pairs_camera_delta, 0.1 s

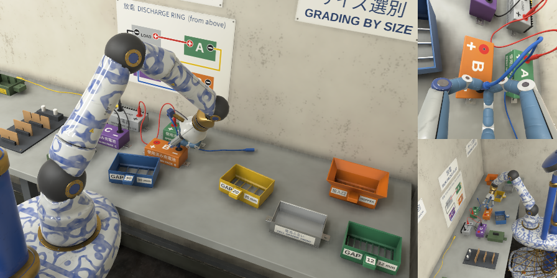R -99 12 1405, -48 40 78, 69 -39 62, 8, tips 0 -17 132, 8 5 131, -7 6 131. Base. Camera 1690, 6 -84 -54

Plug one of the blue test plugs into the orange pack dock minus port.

position x=+1 y=+1 z=+1 rotation rx=-0.1 ry=+0.1 rz=-0.3 grip=-8 thumb thumb_x=+0 thumb_y=+18 thumb_z=-14 index index_x=-3 index_y=-12 index_z=-6 middle middle_x=+1 middle_y=-14 middle_z=-8 | base forward=+0 left=+0 turn_left=+0.0
